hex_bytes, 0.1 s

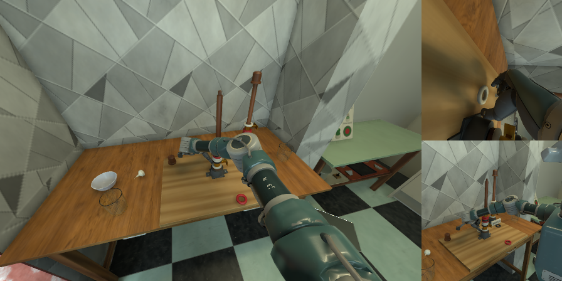R 31 560 599, 65 74 -16, 23 0 97, 40, tips 15 9 125, 15 84 125, 6 44 74, -10 40 66, -21 39 59. Base. Head -25 35. Camera 609, 0 58 81, 100 0 0

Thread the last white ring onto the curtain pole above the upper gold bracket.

835801838800800800A4C8008008008007E6800800800800800800800800800800800800800800800
